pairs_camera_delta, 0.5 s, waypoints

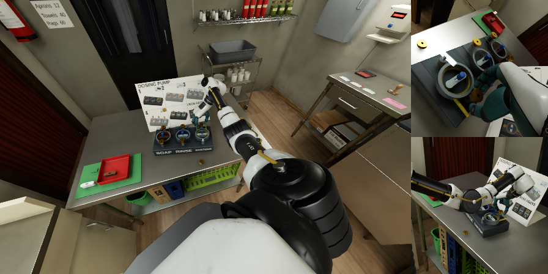R -23 -78 815, 0 64 77, -89 36 -29, 32, tips 15 24 124, 24 71 125, 6 70 125, -10 41 65, -22 40 59. Base. Head -40 50. Camera 682, 0 -64 -77

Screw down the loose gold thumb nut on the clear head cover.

position x=-1 y=+0 z=+0 rotation rx=+0.0 ry=+0.1 rz=+0.0 grip=-26 thumb thumb_x=+1 thumb_y=+16 thumb_z=-3 index index_x=-1 index_y=-12 index_z=-1 middle middle_x=+0 middle_y=-9 middle_z=-2 ring ring_x=+0 ring_y=+0 ring_z=-1 little little_x=+1 little_y=+0 little_z=-1 | base forward=+0 left=+0 turn_left=+0.0
